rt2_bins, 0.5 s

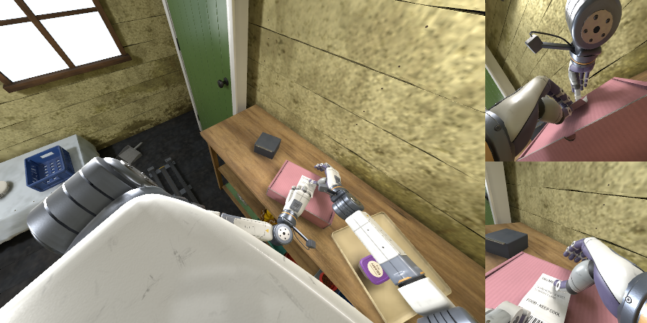R 618 -5 108, 27 56 -79, 92 9 38, 57, tips 16 11 125, 21 83 125, 4 84 125, -12 84 122, -28 86 109. L 501 -4 110, 80 2 -61, -61 -1 -80, 0, tips 15 -39 124, 21 -51 125, 5 -51 125, -12 -46 122, -27 -49 109. Base. Head 36 54. Camera 108 42 754, 47 34 -81, 58 -81 0

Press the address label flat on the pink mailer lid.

0 128 128 128 128 128 128 87 127 126 127 128 128 128 128 128 128 128 128 128 128 128 128 128 127 128 128 128 128 255 128 134 130 129 123 130 128 127 129 128 128 128 128 128 128 128 128 128 128 128
